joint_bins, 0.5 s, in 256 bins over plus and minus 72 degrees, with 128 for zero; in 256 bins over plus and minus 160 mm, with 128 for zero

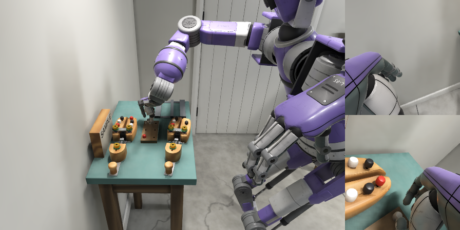R joints 125 20 -122 94 -117 89 -40, 554 -139 29, 3 -5 -100, 50 -86 6, 13, tips 17 27 106, 17 66 108, 6 44 74, -10 40 66. L joints 130 120 -55 129 101 -92 21, 269 441 332, 0 0 -100, -98 -18 0, 96, tips 15 12 123, 21 -106 124, 4 -106 125, -13 -107 122. Torso joints 373. Base. Camera 438 709 573, 1 -85 -52, -100 -1 0

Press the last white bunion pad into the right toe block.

126 127 127 126 127 127 129 35 128 128 128 128 128 128 128 128 128 128 128 128 128 128 128 128 128 128 128 255 128 128 128 128 128 128 128 128 128 128 128 128 128 128 128 128
